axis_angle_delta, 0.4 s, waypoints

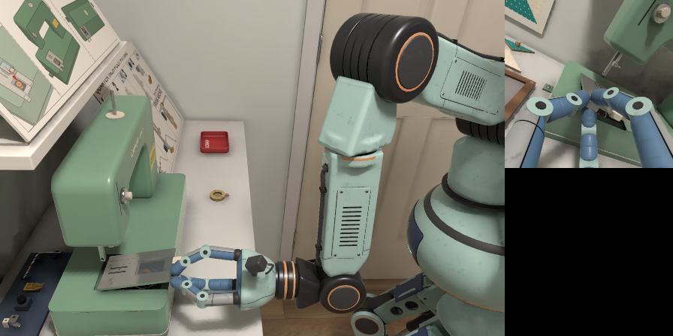R 443 392 99, 95 31 1, 31 -95 0, 5, tips 0 -8 146, 9 6 146, -11 7 146. Base. Camera 226 793 576, 22 -83 -52, -96 -29 5

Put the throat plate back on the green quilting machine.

position: 0.0 -0.2 -0.2; rotation: -0.04 0.43 -0.90 2.6; gripper: 0.0; thumb: 0.0 0.5 -0.2; index: -1.2 -0.6 -0.7; middle: 1.0 -0.1 -0.4
base: 0.0 0.0 0.0
